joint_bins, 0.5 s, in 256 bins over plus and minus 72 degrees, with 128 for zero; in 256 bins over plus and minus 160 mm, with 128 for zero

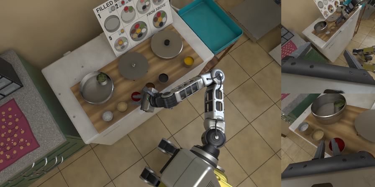R joints 84 67 -64 132 -113 71 47, 460 -193 932, 71 26 -65, 34 -94 0, 22. L joints 84 69 -21 107 -57 91 -34, 352 246 1137, 43 -74 -52, -88 -20 -43, 110. Torso joints 233. Base. Camera 299 -8 1888, 15 -23 -96, -84 -54 0

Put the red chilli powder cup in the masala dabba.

123 130 126 131 122 124 130 51 128 128 128 128 128 128 128 255 128 128 128 128
